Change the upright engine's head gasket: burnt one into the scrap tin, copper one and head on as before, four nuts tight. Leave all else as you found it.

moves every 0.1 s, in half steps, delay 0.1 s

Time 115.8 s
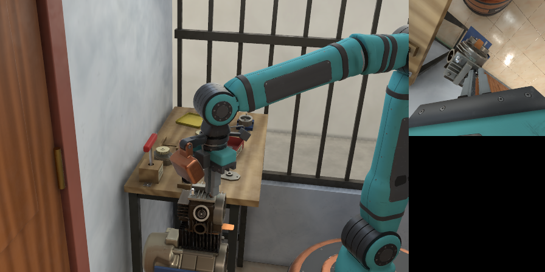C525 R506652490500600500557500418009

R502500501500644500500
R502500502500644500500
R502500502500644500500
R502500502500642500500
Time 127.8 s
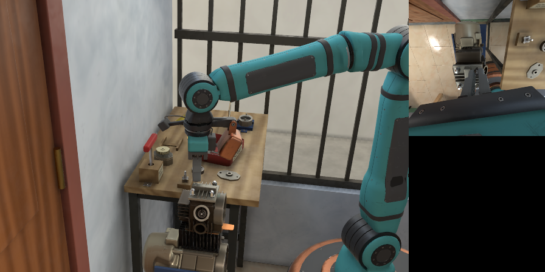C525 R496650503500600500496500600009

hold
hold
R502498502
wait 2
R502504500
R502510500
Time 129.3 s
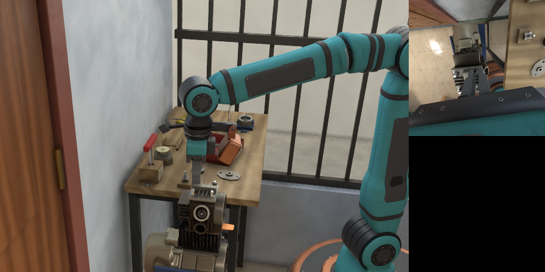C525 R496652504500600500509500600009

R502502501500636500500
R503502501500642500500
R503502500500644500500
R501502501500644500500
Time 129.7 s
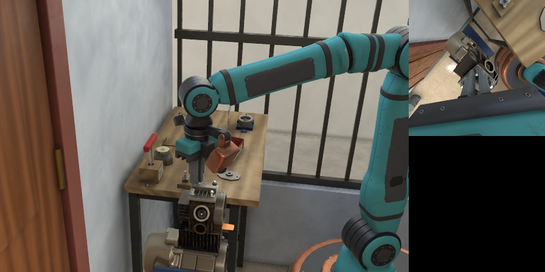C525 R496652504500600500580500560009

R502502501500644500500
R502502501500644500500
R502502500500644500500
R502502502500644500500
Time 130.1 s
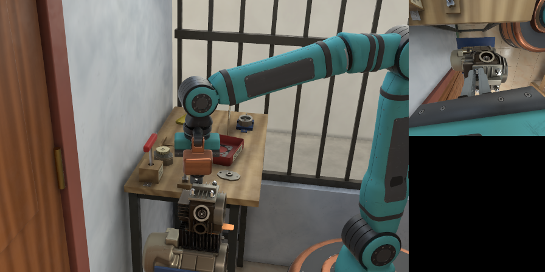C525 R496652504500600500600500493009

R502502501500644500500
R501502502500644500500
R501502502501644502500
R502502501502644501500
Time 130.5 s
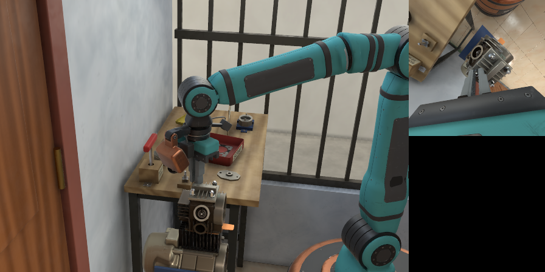C525 R496652504501600500562500422009

R502502501502644501500
R502502501500644500500
R502502502500644500500
R502502502500644500500
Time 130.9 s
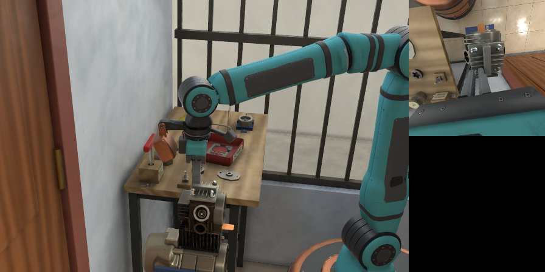C525 R496653504500600500485500401009

R501502502500646500500
R501502502500646500500
R501502501500644500500
R502502501501644498500
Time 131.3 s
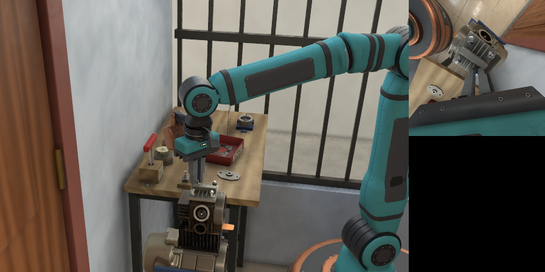C525 R496653504500600500411500454009

R502502501501642498500
R502502502500630498500
R502502502500610500500
R502502502500572500500
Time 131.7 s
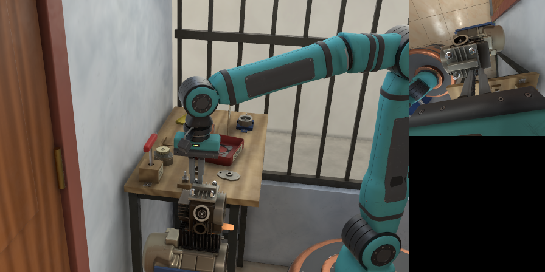C525 R496653504500600500402500522009

R503502501500538500500
hold
hold
hold
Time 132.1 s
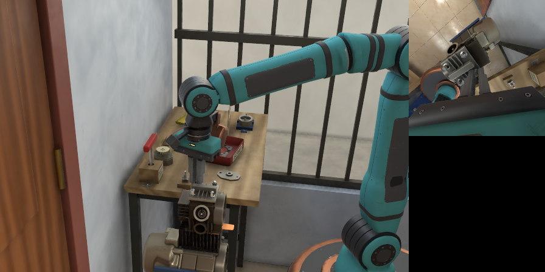C525 R496653504500600500414500551009

R501502502500500500510
R501502502500500500507
R501496502
R502470503500492500500
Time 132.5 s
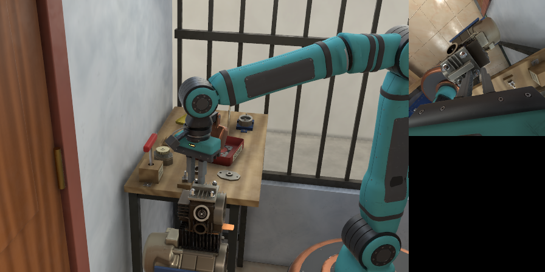C525 R496653504500600500414500551016

R499438505500480500520
R493422516500450500500
R486430524500420500500
R479454532500396500500
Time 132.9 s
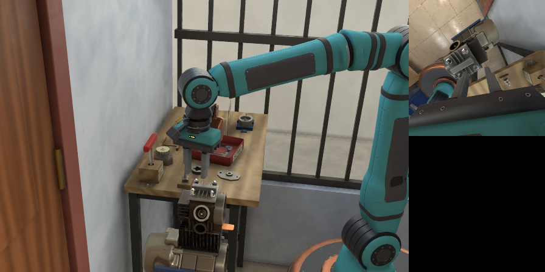C525 R496646505500600500409500542036

R477472534500386500500
R477486536500382500500
R477490536500382502500
R477494536500382502500
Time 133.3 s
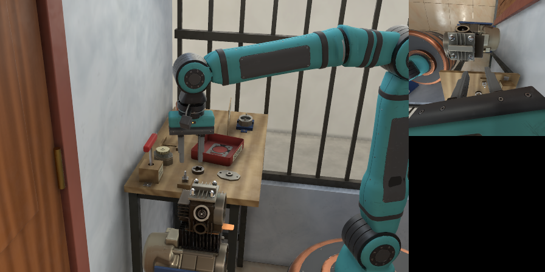C525 R491640511501600500404501473036

R477494538499382502500
R475494539502382501500
R474492541502382501500
R472492542501382502500
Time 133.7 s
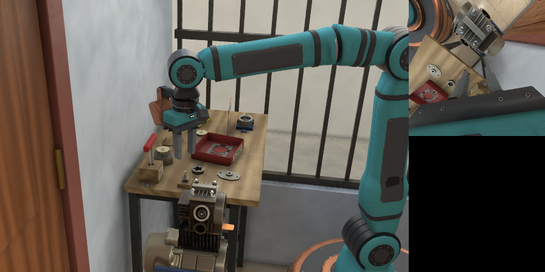C525 R487639517500600500442500418036

R471494545500382500500
R469494548500382500500
R467494551500382500500
R465492555500382500500
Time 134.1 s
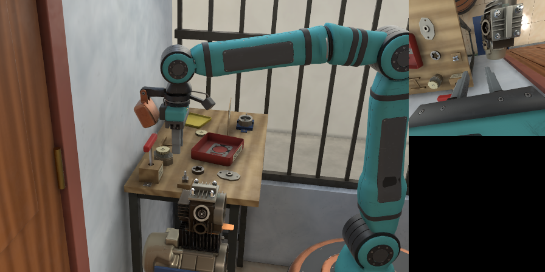C525 R483638523500600500498500400036

R461492559500382500500
R454490567500382500500
R449490577500382500500
R437490593500386500500
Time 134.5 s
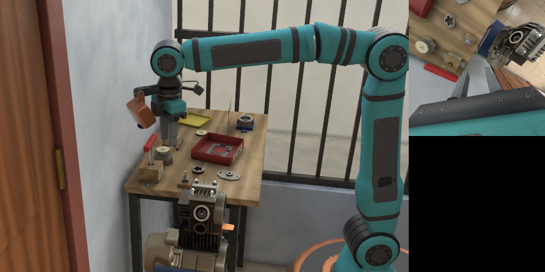C525 R476637533500600500562500421036

R428494605500394500500
R437514595500420500500
R453536571501446502500
R476536539501472502500
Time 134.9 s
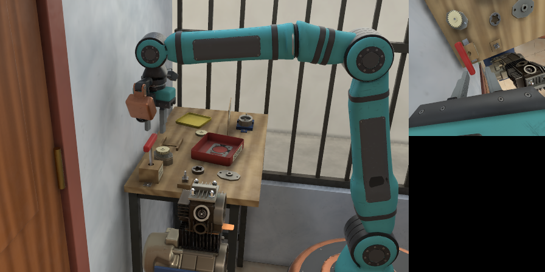C525 R465637549501600500596499471036

R491522516
hold
hold
hold
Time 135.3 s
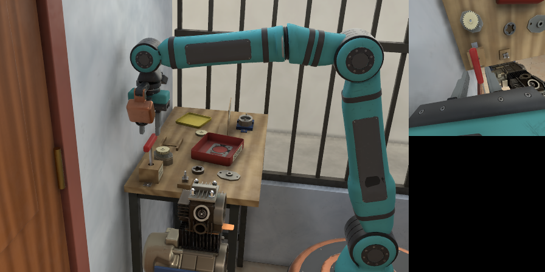C525 R461642554500600500599500483036

hold
hold
R502498498
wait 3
R502512500
R504528499
R504540499
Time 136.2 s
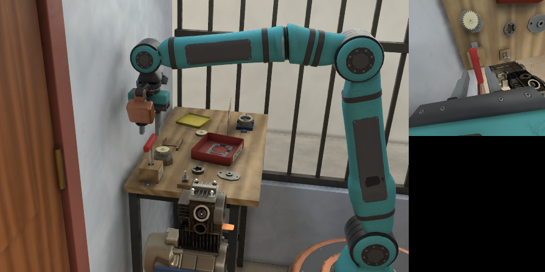C525 R461642554500600500599500483036

R504542499
R502540500
R502538500
R502528500
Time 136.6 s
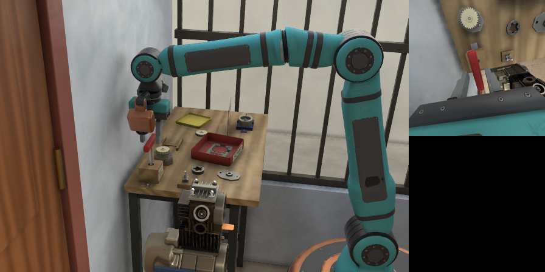C525 R462650554500600500599500483036

hold
hold
hold
R502496500500500500464
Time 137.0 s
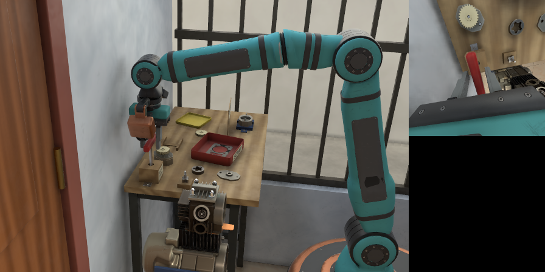C525 R462653554500600500599500483036

hold
hold
R502498500
R502488500
R502470500
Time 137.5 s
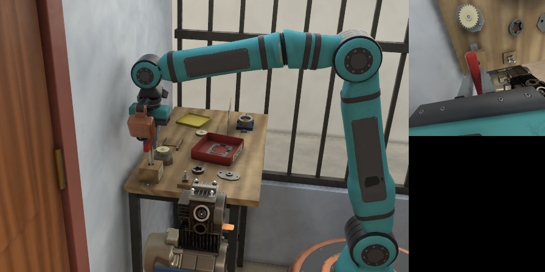C525 R462653554500600500599500483018

R502452500
R502442500
R502440500
R502442500
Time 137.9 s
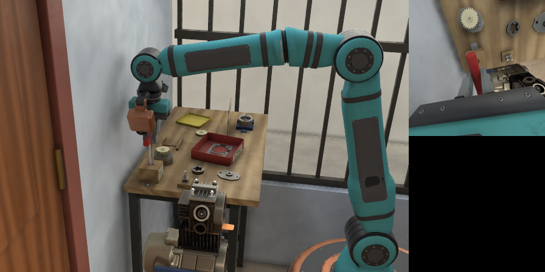C525 R462647554500600500599500483018

R502450500
hold
hold
hold
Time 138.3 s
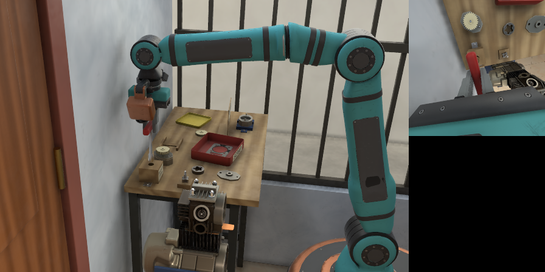C525 R462639554500600500599500483018

hold
R510468490500494500500
R521442478500486500500
R546424450500468500500
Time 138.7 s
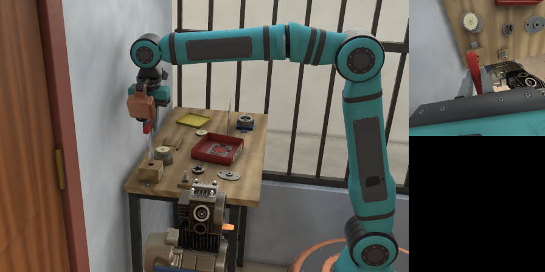C525 R463636553500600500599500486018

R571426421500450500500
R590440398500434500500
R600450390500428500500
R603464388500426500500
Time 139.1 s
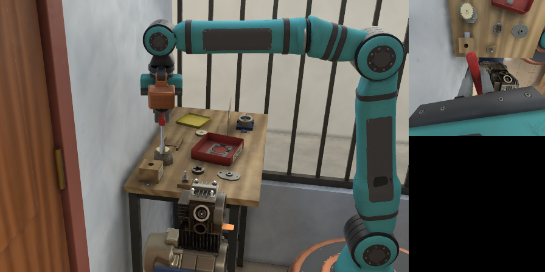C525 R473626540500600500599500513018

R603470387500424500500
R605476385498424499500
R606478384499424497500
R606484385499424497500
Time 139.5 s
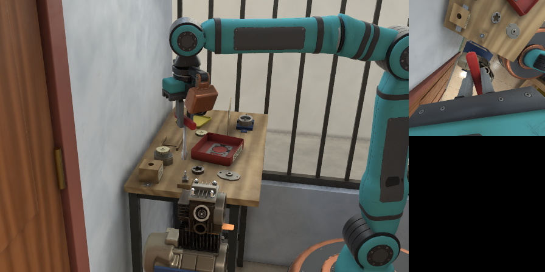C525 R490621522499600500584500554018

R602492389498426499500
R583510411499440499500
R559526437499458499500
R531528467499476498500
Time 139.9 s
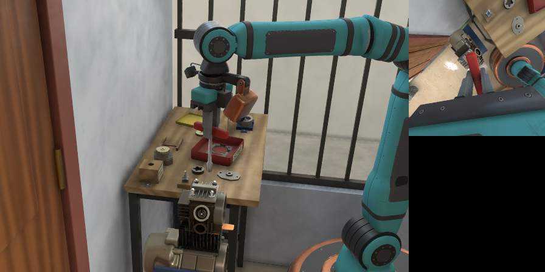C525 R507622503500600500555500583018

hold
R505504497
hold
hold
R503514501
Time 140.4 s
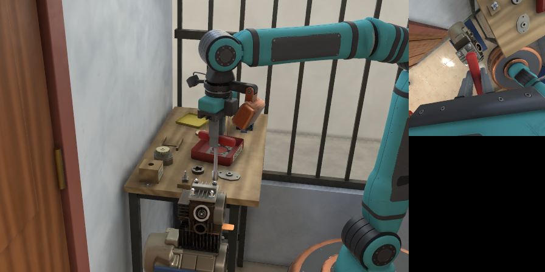C525 R508624501500600500551500586018

R503528501501504502500
R501528502501524502500
R500516500500552500500
R500504500500586500500
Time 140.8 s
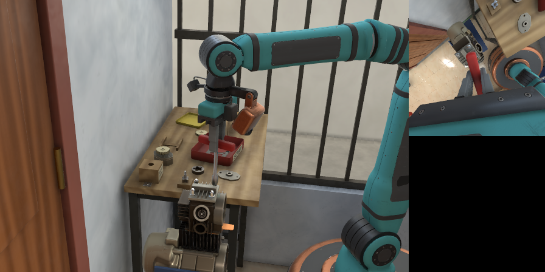C525 R508628501500600500554500584018

R500500500500614500500
R503498500499630501500
R502498501499636502500
R502498501499638502500
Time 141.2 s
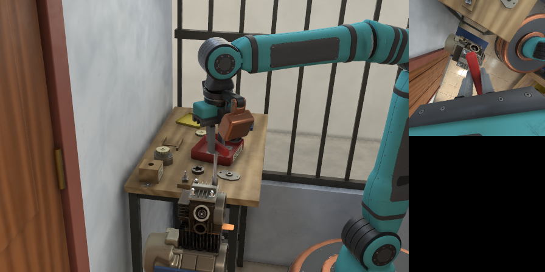C525 R508628501500600500595499532018

R502498500500640500500
R502498500500640500500
R502498502500640500500
R503498501500640500500
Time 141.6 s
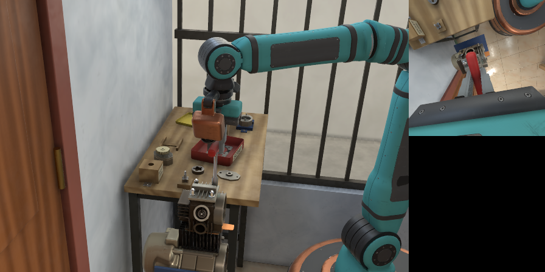C525 R508628501500600500589500454018

R503498501500640500500
R503498500500640500500
R503498499500638500500
R502498501500638500500
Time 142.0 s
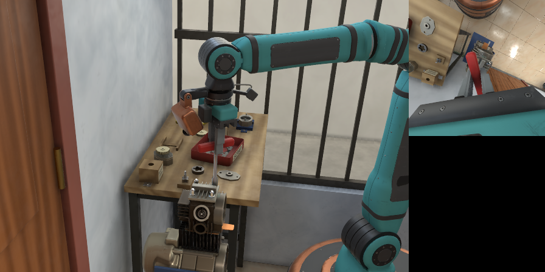C525 R508628502500600500528500404018

R502498500498640500500
R502498500498640500500
R502498500498640500500
R502498499500640500500
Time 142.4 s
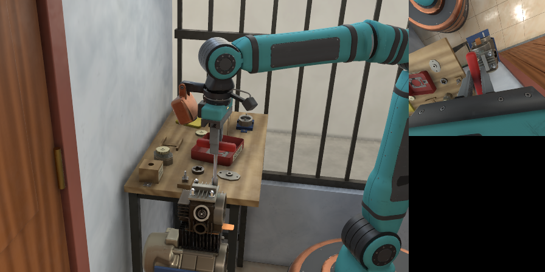C525 R508629502500600500450500413018

R503498500499640498500
R503498500499640499500
R503498499497638501500
R503498499500638500500
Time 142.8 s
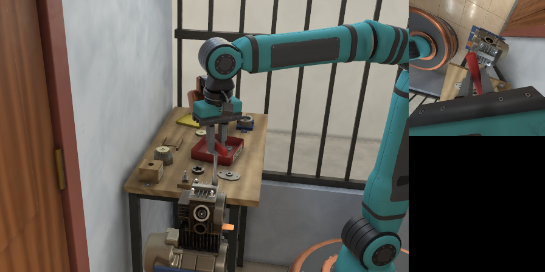C525 R508629502500600500406500466018

R502498498498640500500
R502498500498640500500
R502498499498638501500
R502498499498622501500
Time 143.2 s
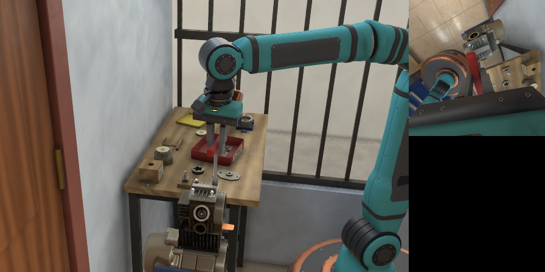C525 R508629502500600501410500544018

R502498499498602501500
R503498500499566501500
hold
R502498501497512501500
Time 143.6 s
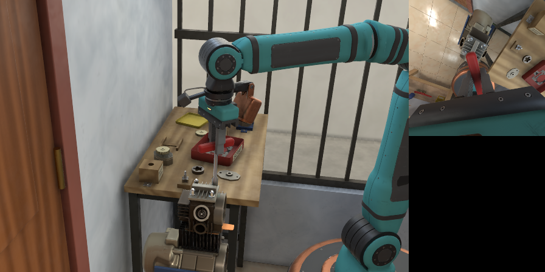C525 R508629502500600501453499588018

hold
hold
hold
R501484498
